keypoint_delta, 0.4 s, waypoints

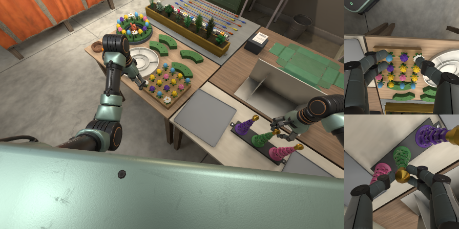R 480 627 218, -1 100 0, -21 0 98, 17, tips 0 -18 145, 12 16 146, -12 17 146. L -177 586 463, 8 99 8, -74 1 67, 50, tips 0 34 146, 12 -33 147, -12 -33 147. Base. Camera 815, 0 90 44, 100 0 0

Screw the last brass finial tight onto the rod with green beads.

R500500500478500520523500482t500520491i500484494m500485495 L500500500497500503503500497t500500500i500500500m500500500 B500500500
